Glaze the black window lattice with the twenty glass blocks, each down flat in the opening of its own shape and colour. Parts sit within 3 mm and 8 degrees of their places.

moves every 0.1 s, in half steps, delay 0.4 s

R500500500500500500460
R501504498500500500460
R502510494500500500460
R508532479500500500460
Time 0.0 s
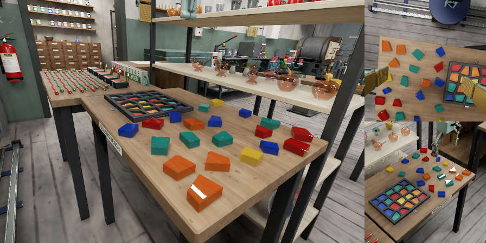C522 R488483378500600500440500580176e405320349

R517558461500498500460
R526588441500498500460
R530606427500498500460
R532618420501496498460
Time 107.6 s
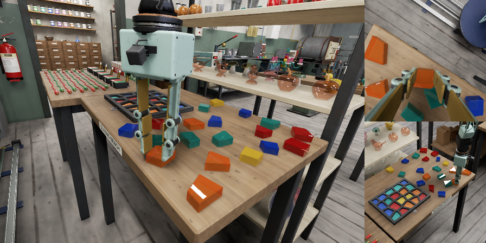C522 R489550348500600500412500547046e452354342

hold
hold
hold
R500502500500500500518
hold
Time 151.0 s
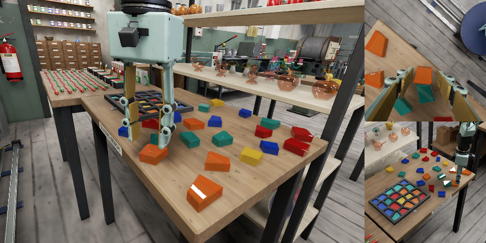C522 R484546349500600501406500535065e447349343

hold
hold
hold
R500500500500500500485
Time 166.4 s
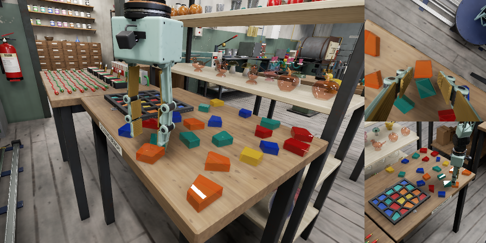C522 R483547356500600500412500548068e448351348

hold
hold
R500500500500500500485
hold
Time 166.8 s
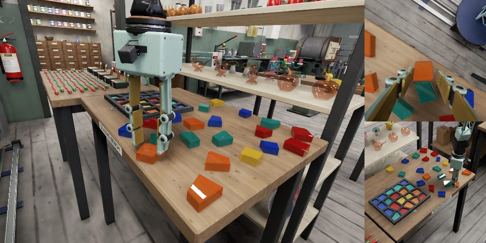C522 R483551355500600500412500548063e450353348

hold
hold
hold
hold
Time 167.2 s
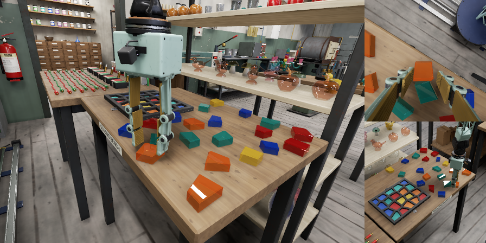C522 R483551356500600500412500548060e450353348

hold
R500502500498500499494
hold
hold
hold
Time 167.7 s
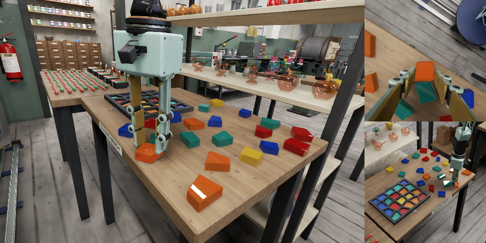C522 R483551355500600501412500548053e450353348

hold
hold
R500504500500500500516
hold
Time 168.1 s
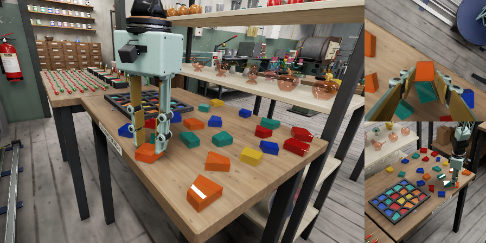C522 R483551355500600500412500548052e450353348

hold
hold
hold
R500498500
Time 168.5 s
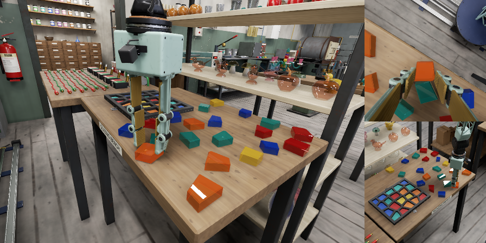C522 R483551355500600500413500548052e450353348

R500488500
R500470500
R500454500
R498446499
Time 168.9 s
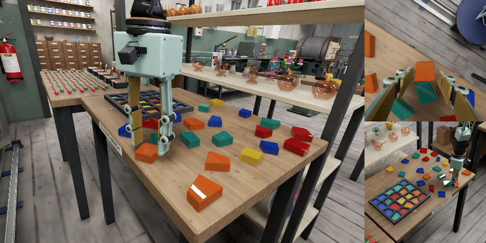C522 R483551355500600500412500548069e450353348

R500456500
R500480500
hold
hold
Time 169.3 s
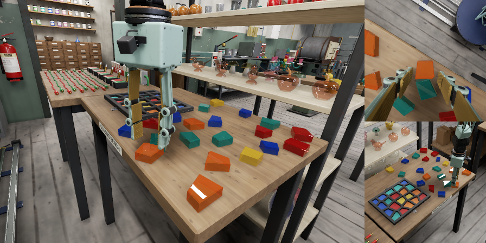C522 R483544355500600500412500548069e444347347

hold
R499502502
R498506501
R498508501
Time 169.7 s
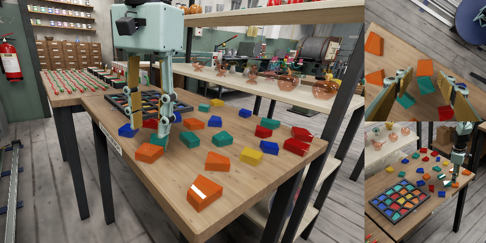C522 R483540355500600500412500548069e442345347

R498510501500502500500
R498510501
R498510501
hold
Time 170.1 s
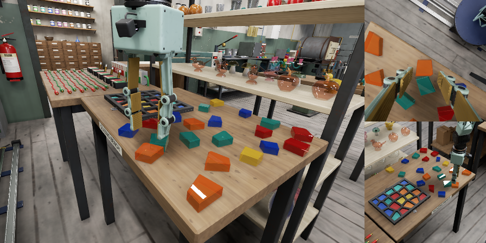C522 R483541356500600500412500548069e443346347

hold
hold
R500516500
R500532500
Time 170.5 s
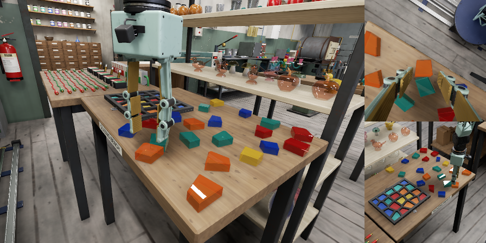C522 R482543356500600500413500549069e444347348

R500538500
R500530500500500500495
R500518500
R500512500
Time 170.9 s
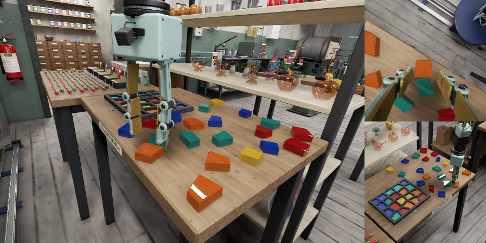C522 R482547356500600500413500549069e446349348

hold
hold
hold
R500500500500500500485
